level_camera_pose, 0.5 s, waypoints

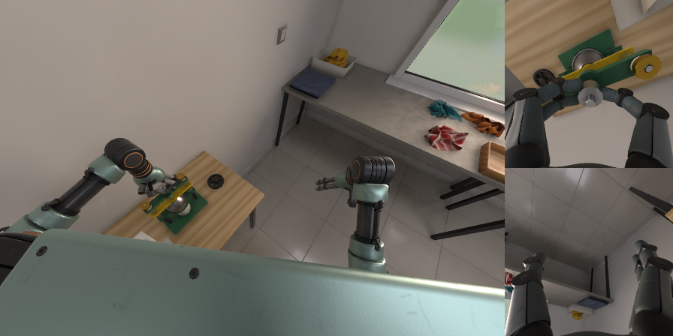R 329 579 277, 15 96 26, -98 12 13, 126, tips 0 -75 146, 12 74 147, -12 74 147. L -341 599 272, 0 100 0, -92 0 -39, 24, tips 0 24 130, 12 -16 132, -12 -18 130. Base. Camera 842, 0 85 53, 100 0 0
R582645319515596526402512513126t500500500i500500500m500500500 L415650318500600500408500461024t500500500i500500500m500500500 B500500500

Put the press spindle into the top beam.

L414650318500600500420500560009t500492497i500507496m500509494
